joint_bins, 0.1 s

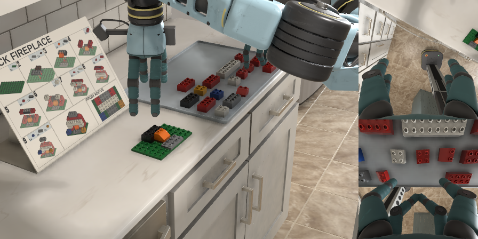R joints 89 121 -117 115 -100 67 -70, 213 -525 995, -4 3 -100, -42 -91 -1, 81, tips 18 -49 131, 19 49 131, -19 5 131, -19 -5 131. L joints 124 61 -108 102 108 -98 130, 452 290 1274, 0 0 -100, 0 -100 0, 112, tips 19 66 131, 19 -66 131, -19 -66 131, -19 66 131. Torso joints 873. Base. Camera 315 1206 1726, 8 -87 -48, -100 -8 -1

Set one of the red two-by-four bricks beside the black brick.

130 132 126 116 132 124 112 187 128 128 128 128 128 128 128 128 128 128 128 128 128 128 128 128 128 128 128 255 128 128 128 128 128 128 128 128 128 128 128 128 128 128 128 128
